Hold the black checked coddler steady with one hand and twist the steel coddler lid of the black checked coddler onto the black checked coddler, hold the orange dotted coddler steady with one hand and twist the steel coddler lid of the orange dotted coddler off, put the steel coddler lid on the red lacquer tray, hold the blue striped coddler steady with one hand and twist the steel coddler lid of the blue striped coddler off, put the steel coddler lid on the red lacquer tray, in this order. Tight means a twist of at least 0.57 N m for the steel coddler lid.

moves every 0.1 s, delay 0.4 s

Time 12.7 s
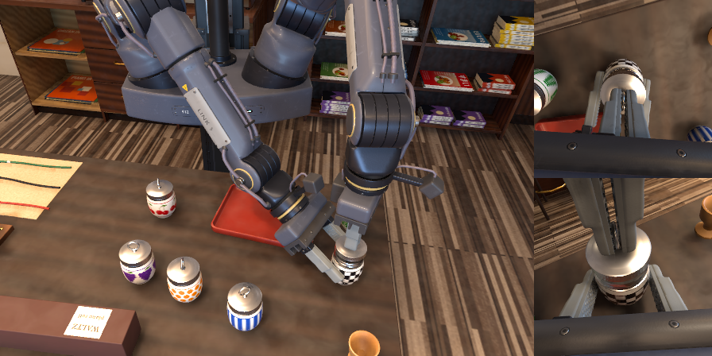C539 R538644360569556455446500416054e455551414 L537630360500600500454500411004e537527426

hold
L499504501
L499509501
R499499501 L499510501
L499508501500504500500
L499506501500523500500
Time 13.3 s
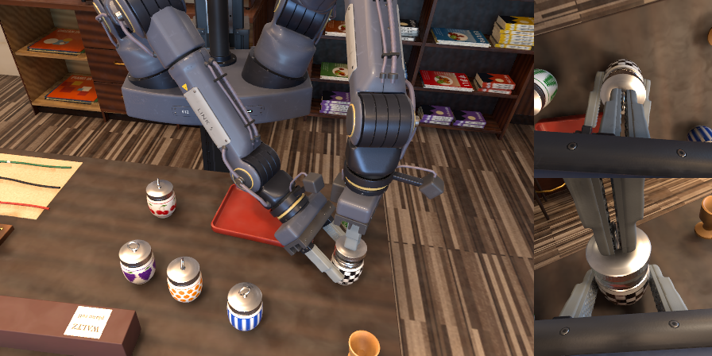C539 R538644360570556455446500416054e455551414 L537631360500600500454500411004e536527425

R500499501 L500506502500543500500
L500508502501554500500
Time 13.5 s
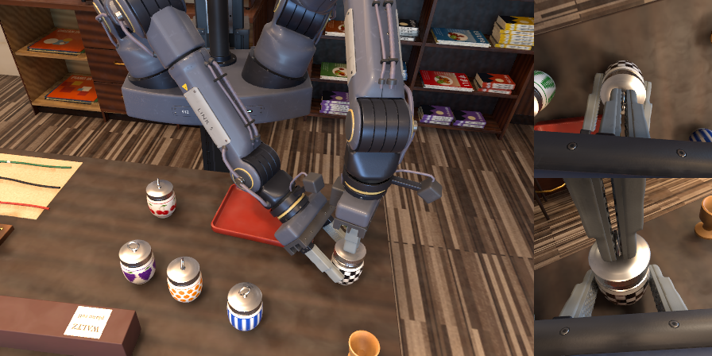C539 R538644360570556455446500416054e455551414 L537633360500600500454500411004e536528424

L500511502501558500500
R500500500 L500513502501557500500
